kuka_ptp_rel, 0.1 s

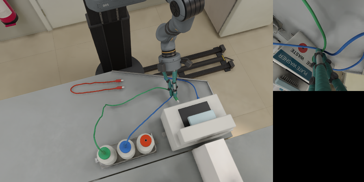R joints -70 59 80 125 32 -79 117, 527 189 69, 67 -2 -74, -74 -1 -67, 10. Torso joints 971. Base. Camera 840 -95 1023, -37 11 -92, 30 96 -1

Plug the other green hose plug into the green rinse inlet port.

PTP_REL {A1 -0.96, A2 -2.83, A3 -0.15, A4 -3.39, A5 4.80, A6 5.13, A7 -0.38}
GRIP(0.0)
